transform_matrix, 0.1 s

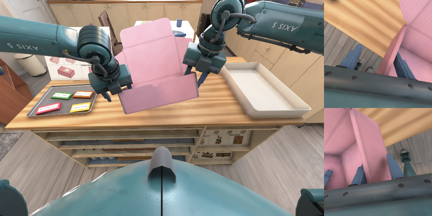R 462 -104 1013, 9 20 -98, -22 -95 -21, 40. L 447 158 970, 31 7 -95, 40 -92 6, 70. Base. Head 0 48. Camera 108 0 1273, 67 0 -74, 0 -100 0
right matrix: 0.972 -0.216 0.087 0.462 -0.229 -0.954 0.195 -0.104 0.041 -0.210 -0.977 1.013; gripper: 0.040
left matrix: 0.863 0.397 0.313 0.447 0.396 -0.916 0.070 0.158 0.314 0.063 -0.947 0.970; gripper: 0.070
base: 0.000 0.000 0.000
head: -0.001 0.839

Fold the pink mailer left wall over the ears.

right gripper: 0.033
left gripper: 0.061
